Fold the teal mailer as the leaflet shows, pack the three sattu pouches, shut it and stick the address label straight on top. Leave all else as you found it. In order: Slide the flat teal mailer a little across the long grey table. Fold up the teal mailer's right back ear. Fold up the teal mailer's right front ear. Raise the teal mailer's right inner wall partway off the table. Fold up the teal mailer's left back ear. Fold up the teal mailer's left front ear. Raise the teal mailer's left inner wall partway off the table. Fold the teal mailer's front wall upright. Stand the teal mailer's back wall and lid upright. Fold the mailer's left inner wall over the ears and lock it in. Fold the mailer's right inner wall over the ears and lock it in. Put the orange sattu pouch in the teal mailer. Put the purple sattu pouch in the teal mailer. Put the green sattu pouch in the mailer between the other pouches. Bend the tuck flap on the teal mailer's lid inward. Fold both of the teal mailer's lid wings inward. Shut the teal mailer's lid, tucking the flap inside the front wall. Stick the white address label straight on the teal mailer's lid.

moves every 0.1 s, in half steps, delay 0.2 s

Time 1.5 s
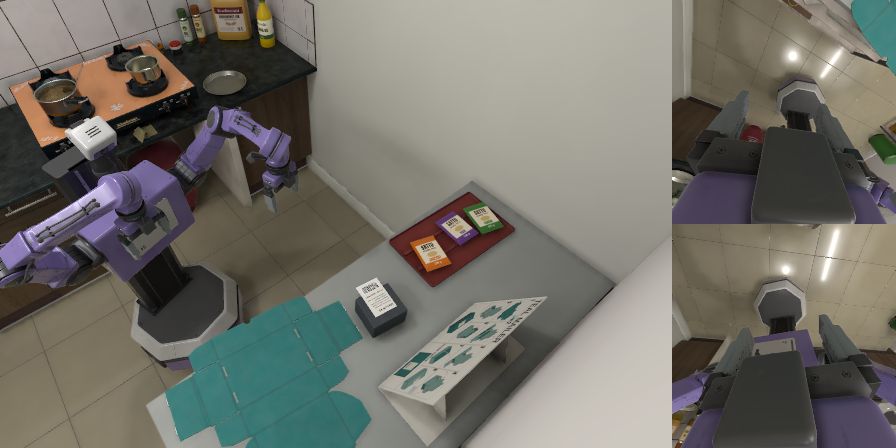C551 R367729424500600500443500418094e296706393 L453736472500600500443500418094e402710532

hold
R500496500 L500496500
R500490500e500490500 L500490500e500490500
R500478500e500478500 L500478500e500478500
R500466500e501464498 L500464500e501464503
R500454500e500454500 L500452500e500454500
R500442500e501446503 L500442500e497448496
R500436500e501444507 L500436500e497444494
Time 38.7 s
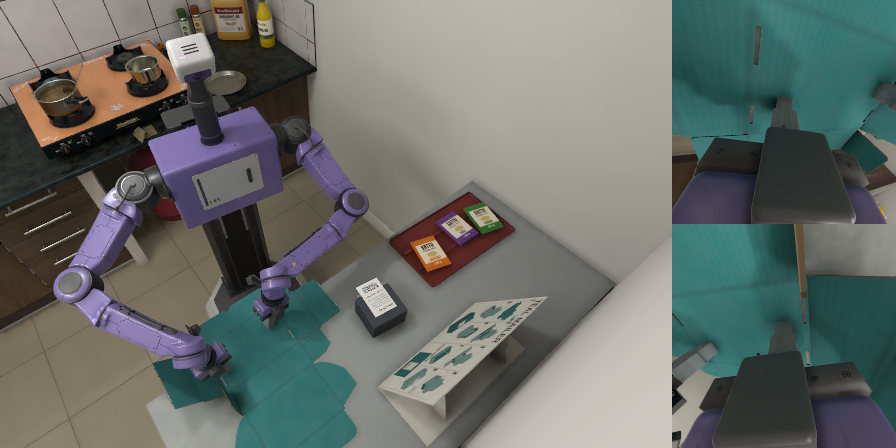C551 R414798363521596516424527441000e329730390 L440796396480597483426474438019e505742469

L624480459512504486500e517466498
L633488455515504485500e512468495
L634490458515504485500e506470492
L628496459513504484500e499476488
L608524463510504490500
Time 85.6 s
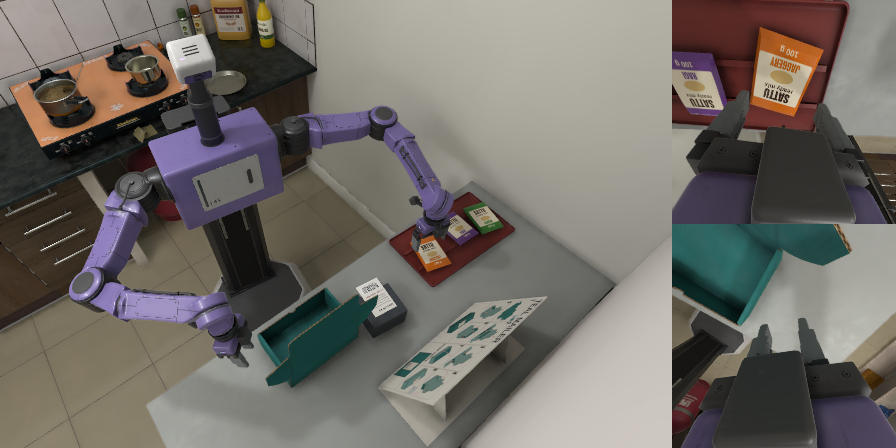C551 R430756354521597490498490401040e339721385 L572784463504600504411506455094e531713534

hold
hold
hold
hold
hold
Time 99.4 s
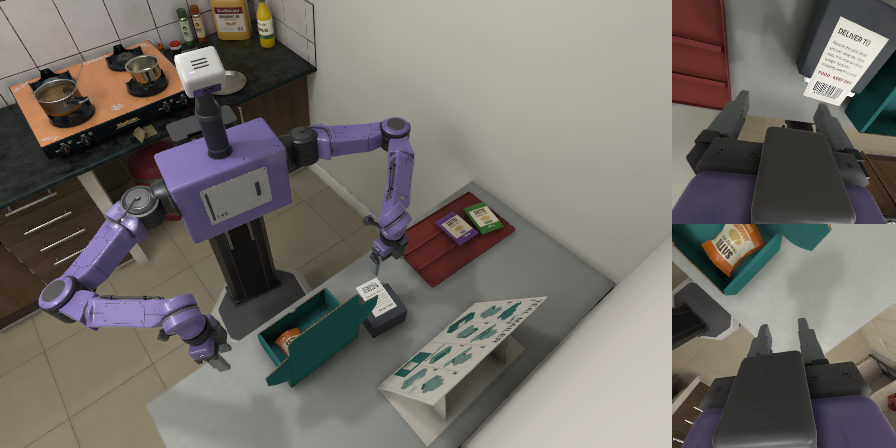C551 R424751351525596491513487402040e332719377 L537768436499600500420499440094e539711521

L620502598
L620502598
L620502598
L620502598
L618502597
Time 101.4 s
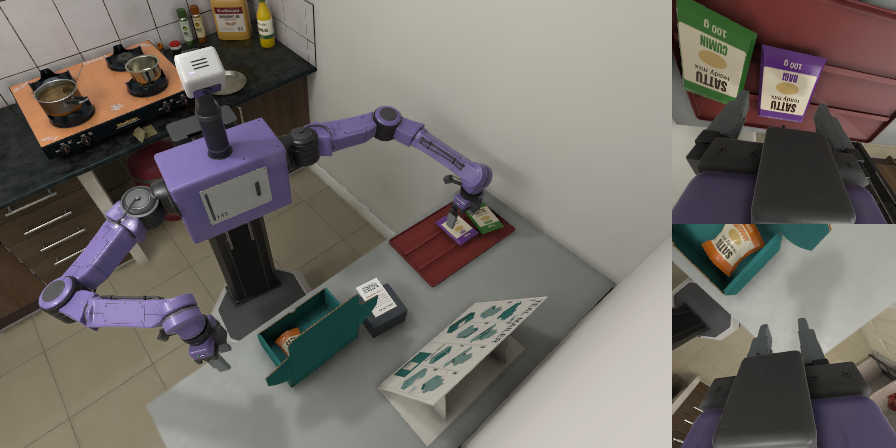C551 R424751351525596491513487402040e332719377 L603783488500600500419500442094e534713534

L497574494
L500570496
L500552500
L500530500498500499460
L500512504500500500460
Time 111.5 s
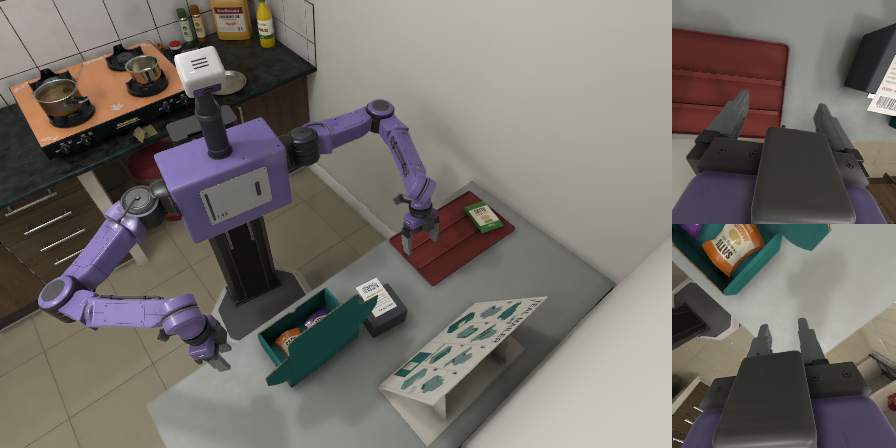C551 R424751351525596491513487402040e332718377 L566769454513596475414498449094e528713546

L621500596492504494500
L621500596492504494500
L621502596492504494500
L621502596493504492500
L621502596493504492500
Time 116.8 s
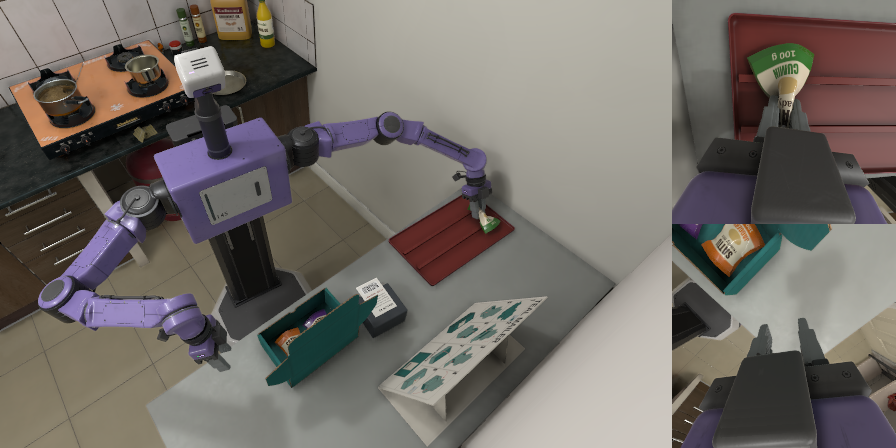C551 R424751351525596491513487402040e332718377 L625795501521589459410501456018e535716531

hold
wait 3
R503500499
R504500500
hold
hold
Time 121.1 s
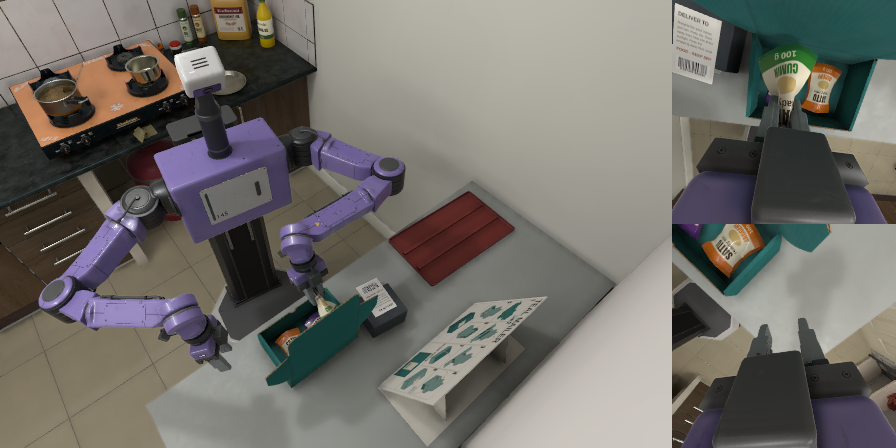C551 R425751351525596491513487402040e332718376 L477759394521594473421500439018e530707468

L493498492497500501500
L504498502
hold
hold
L503538490496500495500
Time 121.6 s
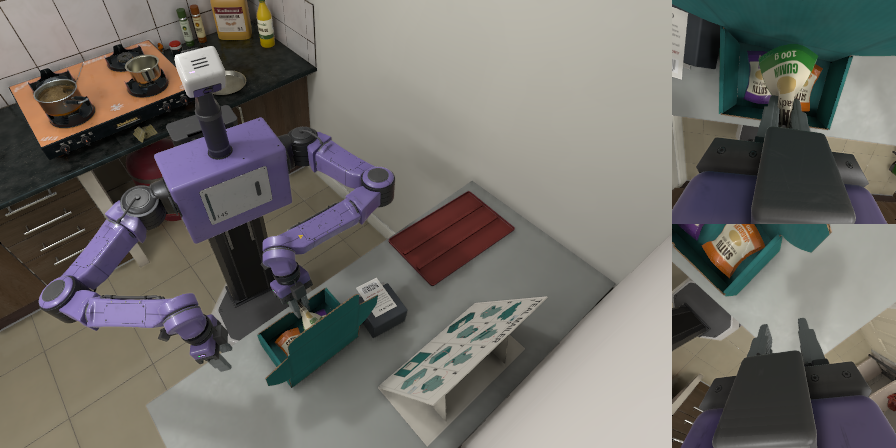C551 R425750352525596491513487402040e332718376 L469759388521594473422500438018e522707456

L508574484492500494500e500544496
L510606485490500493500e497562496
L508610489491500495500e495568497
L503612495e492566498
L498608499e491562500
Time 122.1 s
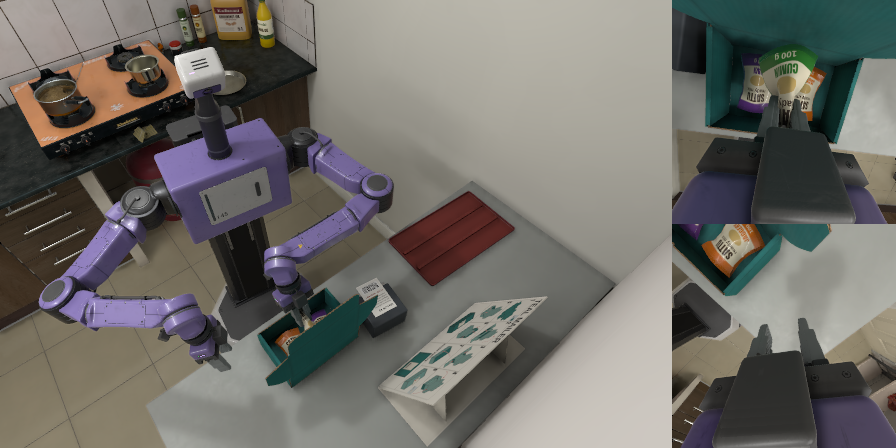C551 R425751351525596491513487402040e332719376 L471771385524592469422500438018e522712456

L499586502
L502558501498500499532
L502528501
L499510502500500500540
L500496500500500500526
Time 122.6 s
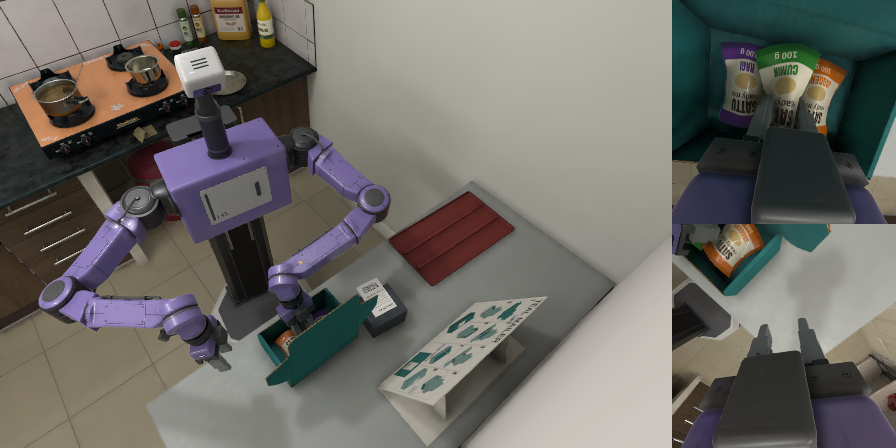C551 R425751351525596491513487402040e332718376 L471791385525591468422499438050e520724456

L500490500
hold
hold
hold
hold
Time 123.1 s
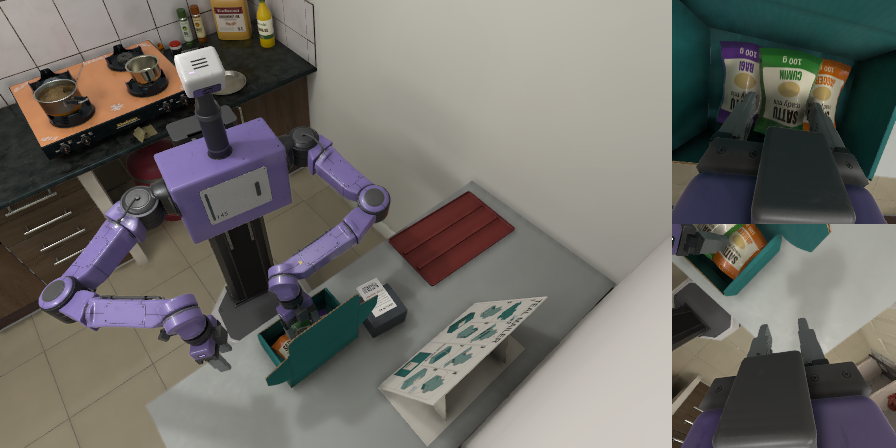C551 R425751351525596491513487402040e332718376 L471790385525591468422499438076e520724456

hold
hold
L499498502
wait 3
L500446500500526500500e517482516
L504396502498550499500e538462539
L526370516496570500500e561456573
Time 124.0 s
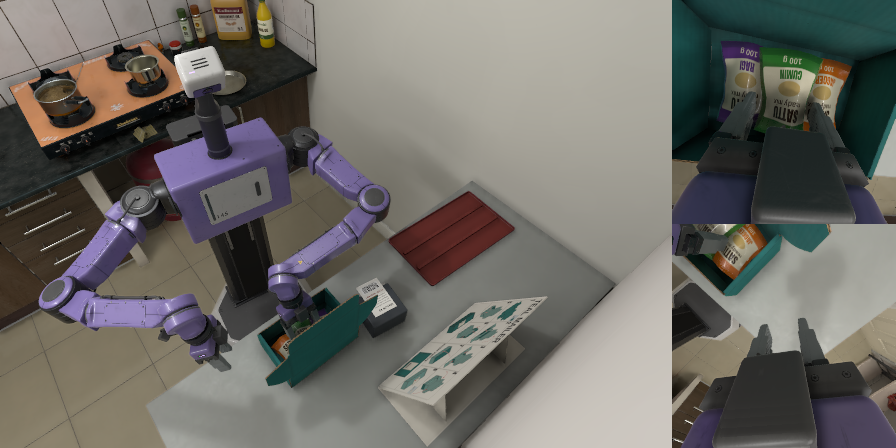C551 R425751351525596491513487402040e332718376 L471790385525591468422499438076e520724456

R505492503 L551390536494574499500e572468607
R532464504495492502500 L587424558494574499500e579488649
R566432504488482505500 L611448573496574500500e572498679
R591406503483476507500 L628464584496574498500e555498695
R599398505481474506500 L633468587496574498500e531496689
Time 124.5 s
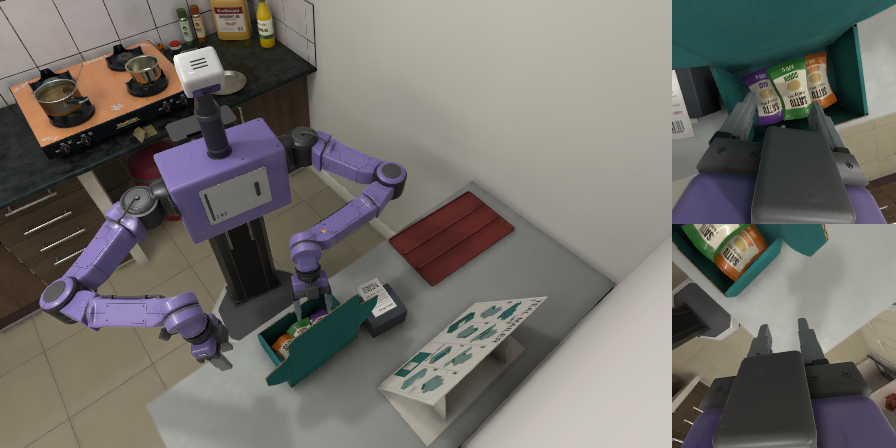C551 R429746351525596490518485403040e337717374 L483767393504590456401499489076e536717480

R599398505481474506500 L632468588496576498500
R596402508481474506500 L629466582496576500460
R598412511481474506500e615448500 L623462559496574500460
R603428519481476506500e611458509 L616458525496574500476
R612454532482474504500e610474515 L604452471496574500500
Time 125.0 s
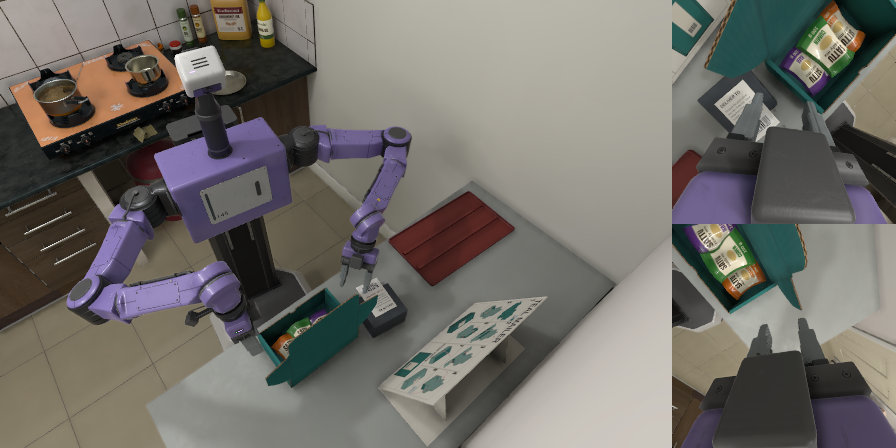C551 R448726352523596482535475410040e356707370 L508760409482589457408500539042e540715511

R616476541480476503500e610478523 L584448431496570500500
R619496552482474504500e611488530 L552460432496550498500
R614506554482476504500e604494535
R580506545487482502500e572500527
R541502529 L499500502498500499500
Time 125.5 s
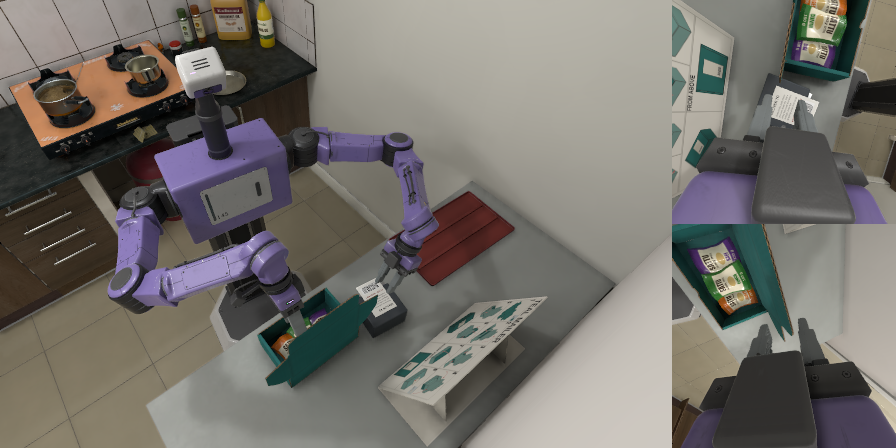C551 R475718361522594473555465424040e386700375 L527750401463587468438502578033e541714502

L499500502
L496500498500500500500
hold
hold
L502500501
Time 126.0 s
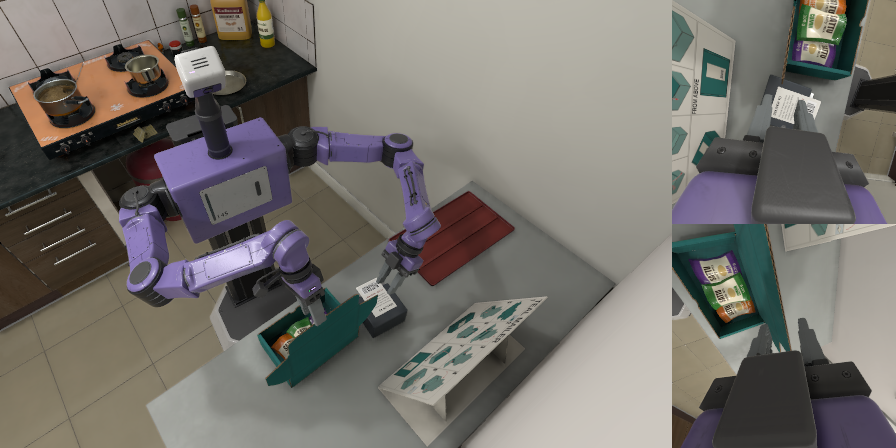C551 R480719364523593471558463427040e390700377 L527750402463587468438503578033e540715502

R499498497 L500500496 B499500501
R499500488500502500500 L502500488 B496500504
R499500481 L502500479500502500500 B493500507
R502500479 L504500475 B490500511
R503498477500502500500 L506498472500502500500 B488500513
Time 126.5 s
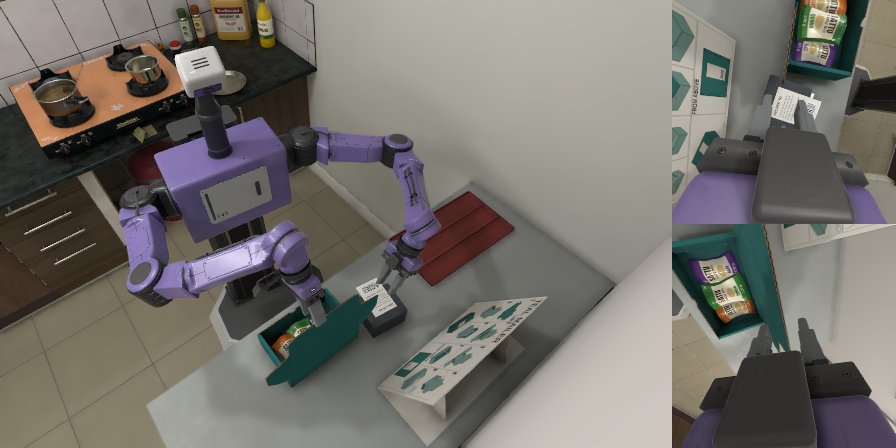C551 R481719364523593471558463427040e391700378 L527750402463587468438502578033e540715502

R503498470500504500500 L505498464500504500500 B486500515
R498500461 L506498455 B485500516
R495500454498506499500e503506499 L501500446500506500500 B484500517
R492500451498506499500e501508498 L500500441498506499500 B483500517
R490500451500508500500e496506498 L498500440498506499500 B484500517
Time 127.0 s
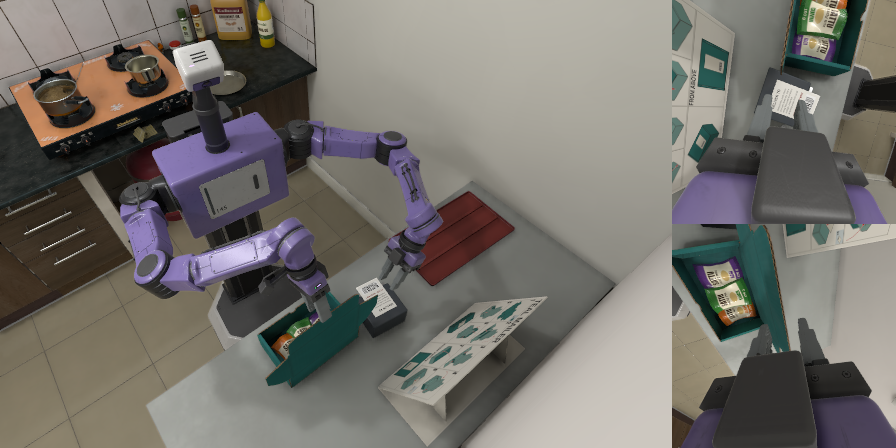C551 R484719367524593472560463429040e393700382 L529750405464587467436502577033e536714505

R489498453500506500500e495502497 L499500443498506499500 B485500516
R487500457500506500500e491502495 L497498446500506500500 B487500515
R486500458500506500500e491502495 L495500450501506498500 B488500512
R483500464500508500500e489502494 L490500454501506498500 B491500510
R482500470 L488500462 B493500507
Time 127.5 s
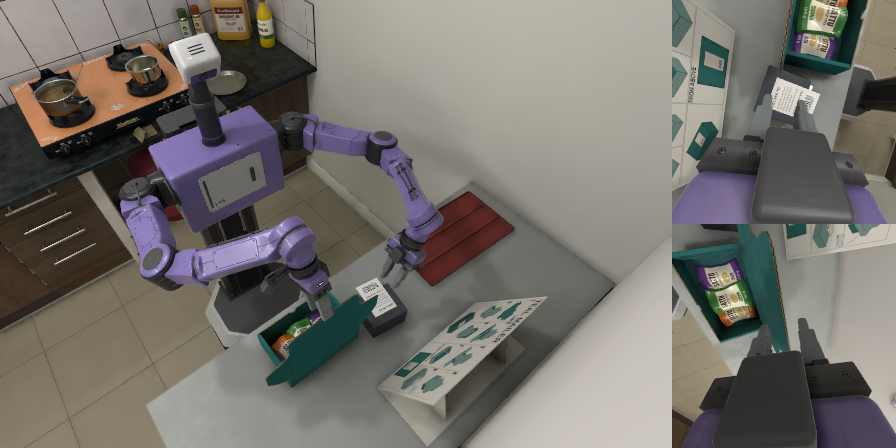C551 R485719368524593472560463429040e394701388 L530750406464587467436502577033e529714505

R483498477498506499500 L489500469500504500500
R483500484 L490500476500504500500
R486500488500504500500 L489500483
R489502492 L491500486
hold
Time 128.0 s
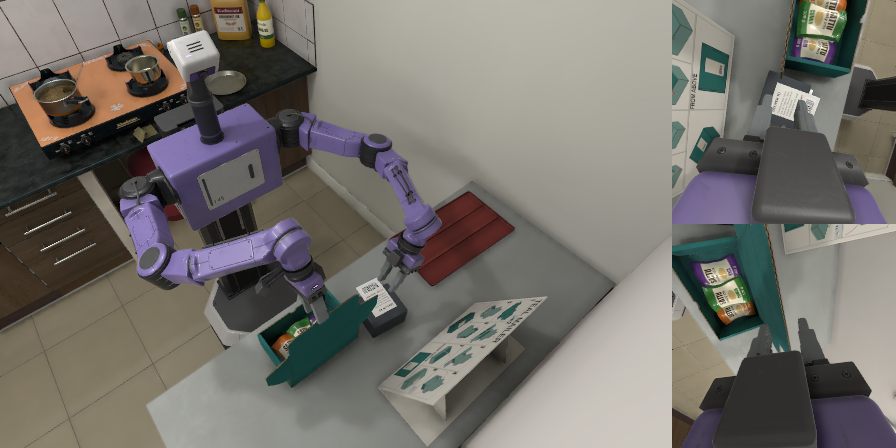C551 R482719365524593470558462428040e392701388 L528750403463588468437502578033e524713501

L498500499
hold
hold
L500500500
hold
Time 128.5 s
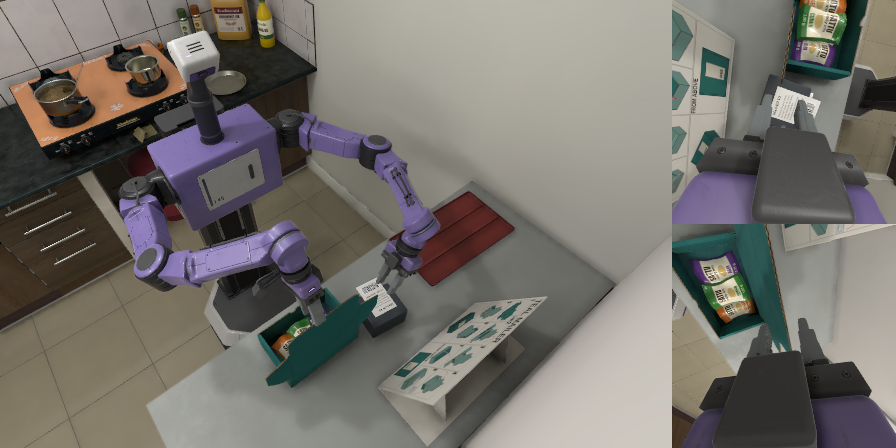C551 R480719365523593471557463427040e391701388 L527750402464588468438502578033e523713499

hold
R500512500 L475498475502500501500
R498524499 L452498450503500504500
R499536497 L441498441503502504500
R497540494 L452498454
R497538496 L472500476
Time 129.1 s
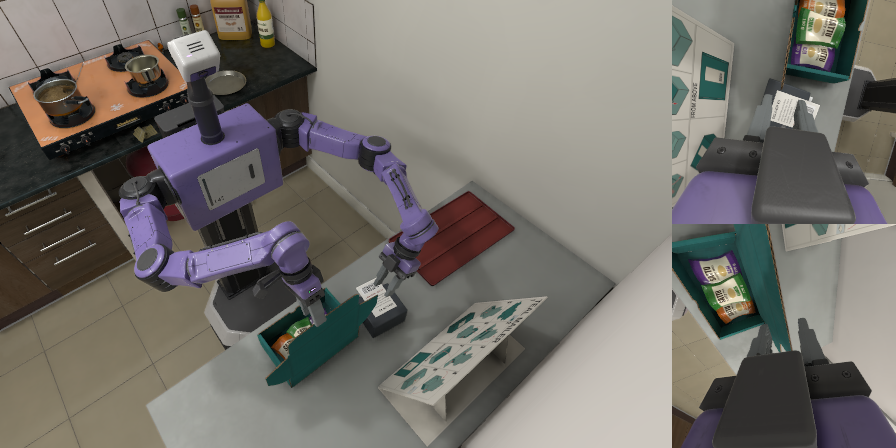C551 R481721365523593471557463427040e390703387 L522750397462587469438501578033e521712493

R498534504500500500474e492522494 L489500492500498500466
R492528514503500504500e491522495
R484522521504500505460 L499498502500496500500
R483512518498500499500
R486508513489500492500
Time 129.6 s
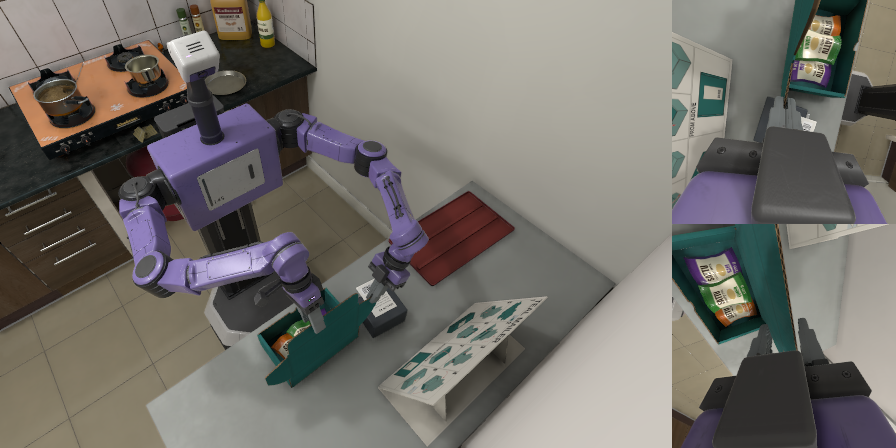C551 R480729365522593471558464427040e388707386 L517750393462587470438500578001e519712490

R490508510476500481500
R488512514467500473500e442534476
R488516514459500467500e437544478 Le502498501
R489518512455500465500e437546482
R489520512455500465500e441548487
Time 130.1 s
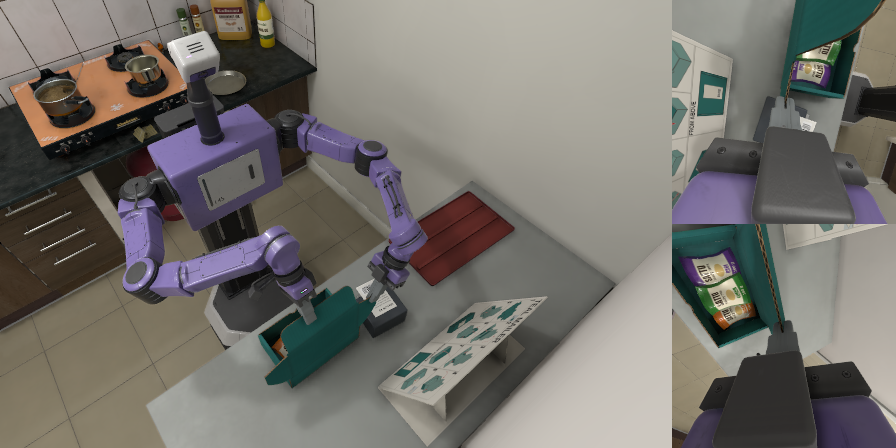C551 R477730368532585459552447433002e378712382 L517750393463587469437500578001e520712491

R487524511457500466516 Le500506500
R485532515465500472500
R483546518474500481534
R483564518487500491500 L500500500
R487578516e480538503
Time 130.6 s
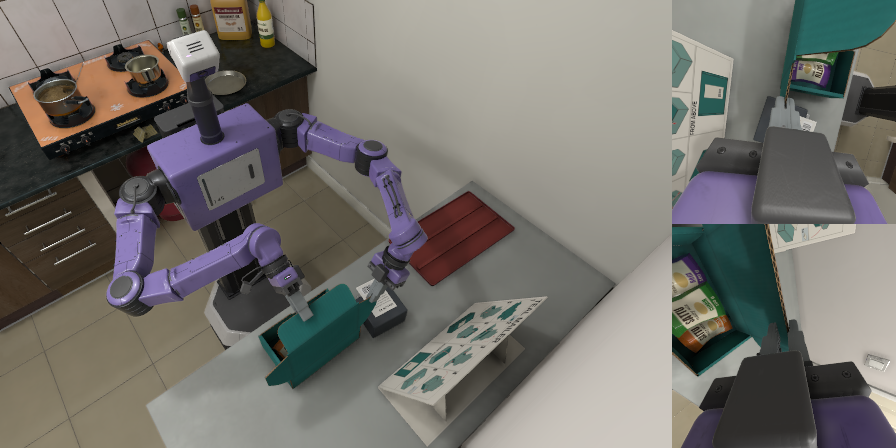C551 R474735372551557436535418455033e368721380 L517750393463588469437501578001e520712491

R495582504
R505574491
R513554484
R514538482
R510524485
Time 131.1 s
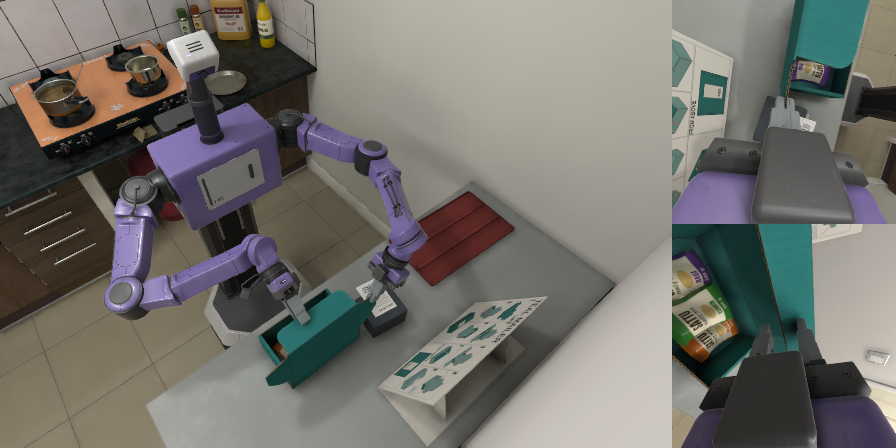C551 R473749374553552433532415459036e365727381 L517750393463588469437500577001e520712491

R504506493
R486462509e493490496
R466414525504500502500e486472492
R443382531504500505500e476452490
R424384523510500507500e458446489
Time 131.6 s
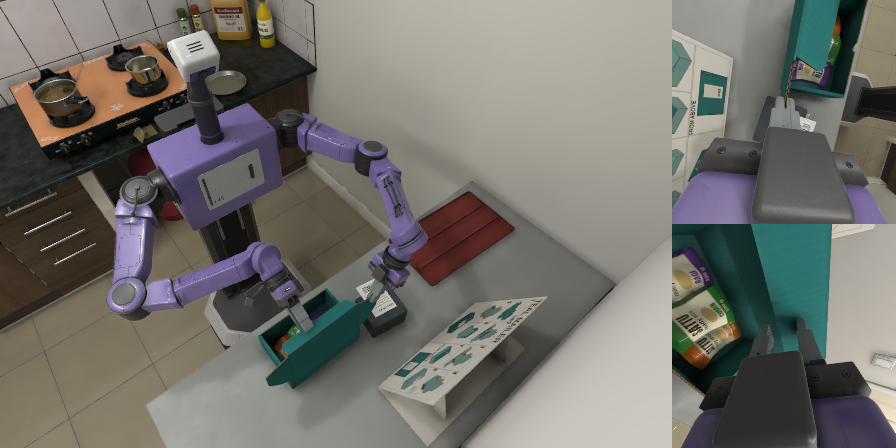C551 R474751372553553434533415458035e365727381 L517750393462587469437500577001e520712491

R409422492526496511500e422456493
R400466454547490514500e386472501
R392504422561486517500e367486511
R391520406568484516500e381494518
R399528401569484514500e410498520
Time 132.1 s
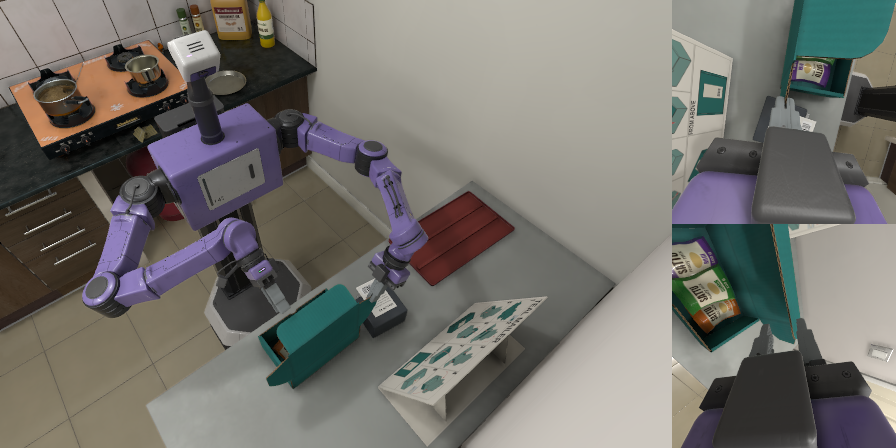C551 R456732372551568447540427445035e347718380 L517750393462587469437500578001e520712491

R416534399569484514500e455504512
R451544397569484514500
R485554397567484515500
R515554408559486513500
R529548425547490509500
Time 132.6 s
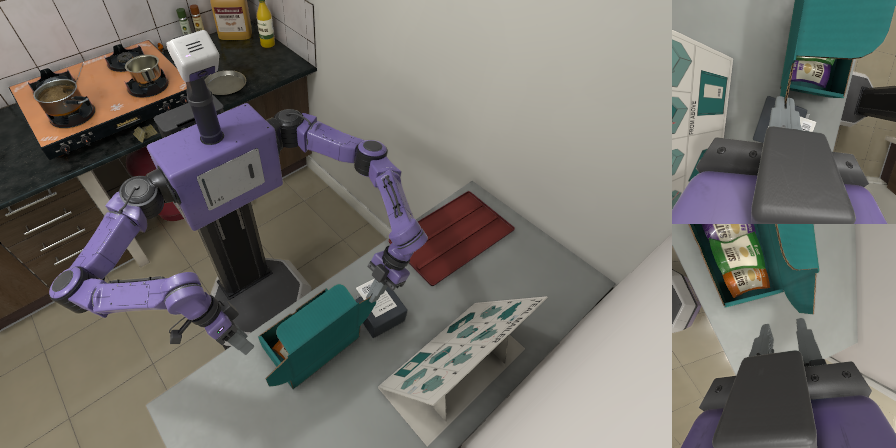C551 R437739351546589495554467422035e340718381 L517750393463588469437500577001e520712491

R534542436538492509500
R532536449530494507500
R521524468520496506500
hold
hold
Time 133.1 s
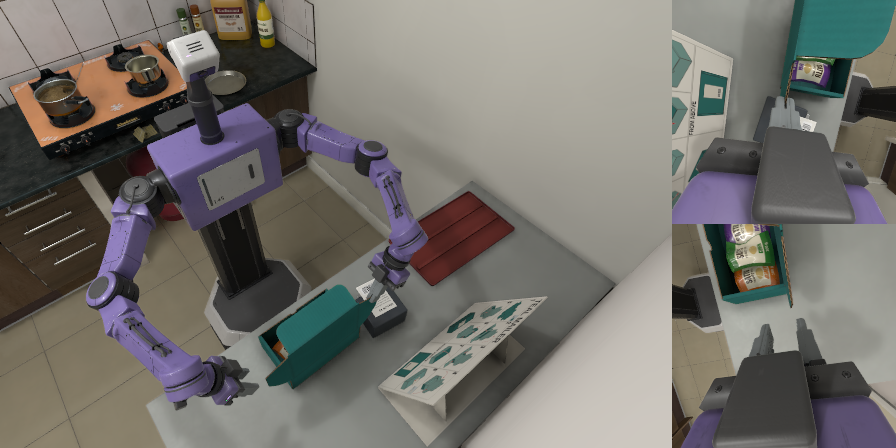C551 R443749335539587529562498421035e366716380 L517750393463588469437500578001e520712491

hold
hold
R528500520496500498500e502510501
R554500540496502498500e508514502
R565500548496502498500
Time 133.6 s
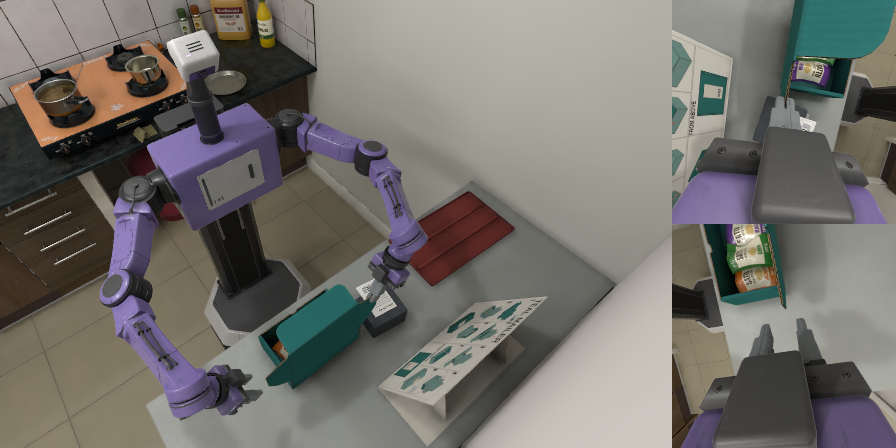C551 R443750334538587530562500421035e367716380 L517750393463587469437500578001e520712491

R552498539
R529500522
R512498511500500500464
R501498503500502500500
R496498503500504500500 L499500502500498500500
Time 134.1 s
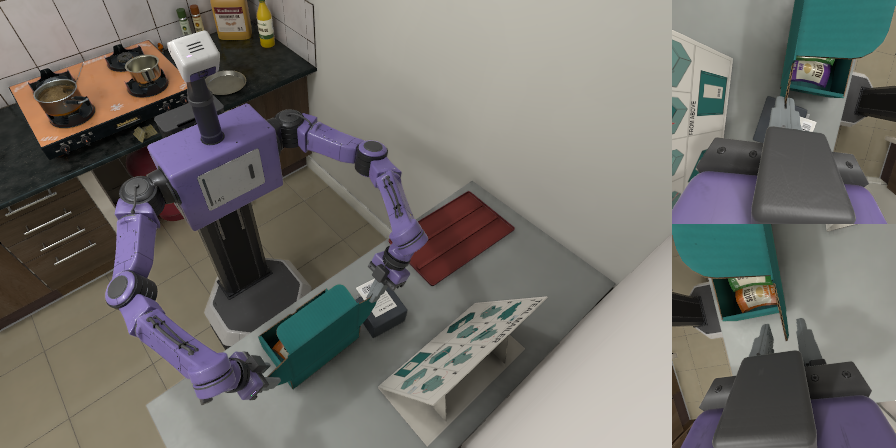C551 R454750342539588528561498421035e370718380 L517750393462587469437500578001e520712491

R495500504501510498500 L496500503498492499500
R494500506501516498500 L494500506496482498500
R492500511501528498500 L491500509496468498500
R492500516501540498500 L487500511498456499500e525500552
R489500521503552499500 L482500513498446499500e523496555
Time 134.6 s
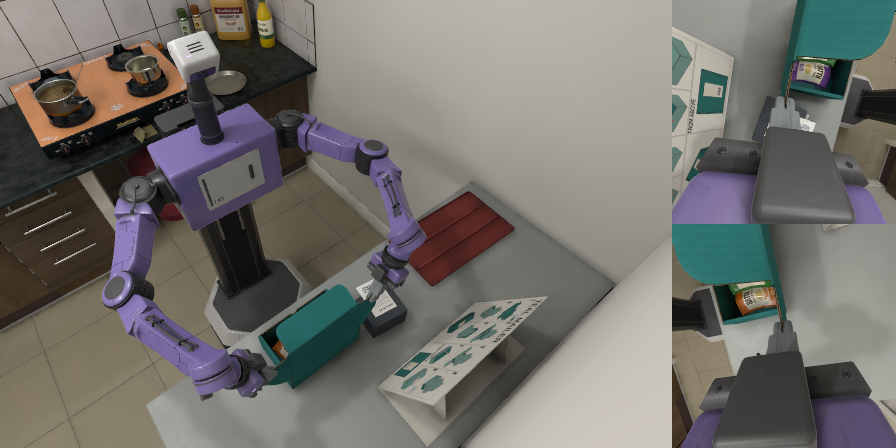C551 R453750343541588525556498417001e365718380 L517750393465587466432501573001e522712495

R491500525503560499500 L478500516499440502500e520494552
R492500528503564499500e432504504 L475500514499436502500e512484545
R493500530503566499500e444500504 L474500511499434502500e510478532
R496500532503568499500e455498503 L470500509500432500500e507474522
R499500531503568499500e470490502 L469498506502432501500e501470507
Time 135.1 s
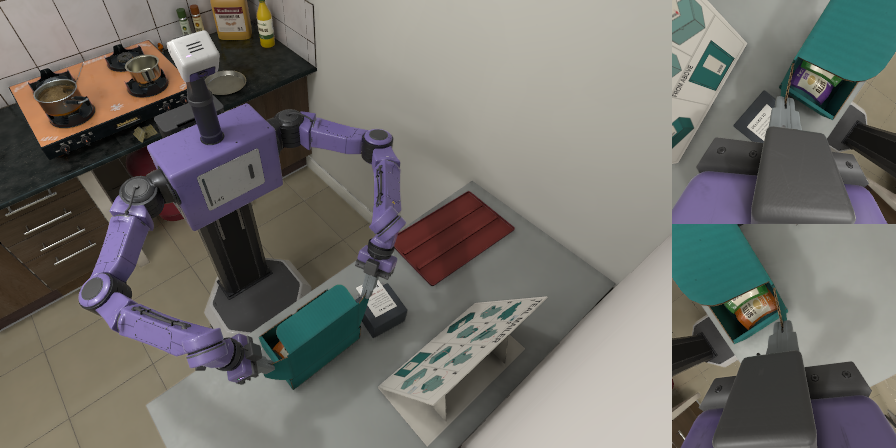C551 R452750347549587506517497402001e349720380 L512750396482587454408502539001e526710506

R504500531504568500500e484486500 L471500503501432503500e496470491
R506500531504568500500e496486500 L471500498501432503500e491466479
R510500528503568499500e510484498 L471500496502430501500e485464465
R513500527503568499500e522484496 L472500494500432500500e481462456
R512502529498564495500e525488495 L471502496496436498500e478466452
